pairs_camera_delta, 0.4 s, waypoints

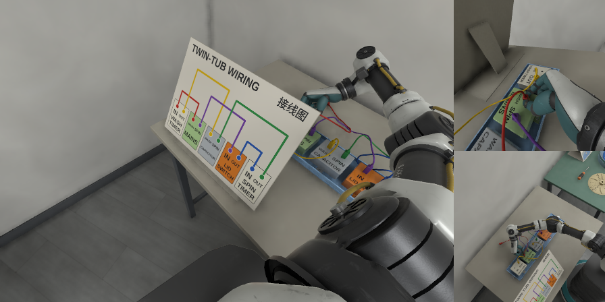R 245 -99 704, -46 86 22, -77 -51 39, 0, tips 15 36 124, 16 57 125, 7 45 62, -10 43 56, -22 42 51. Base. Camera 557, 3 -60 -80

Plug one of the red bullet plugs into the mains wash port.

position x=+1 y=+6 z=+5 rotation rx=-0.5 ry=+0.6 rz=+0.0 grip=+1 thumb thumb_x=+5 thumb_y=+34 thumb_z=-17 index index_x=+7 index_y=-35 index_z=-20 middle middle_x=+0 middle_y=+0 middle_z=+0 ring ring_x=+0 ring_y=+0 ring_z=+0 little little_x=+0 little_y=+0 little_z=+0 | base forward=+0 left=+0 turn_left=+0.0
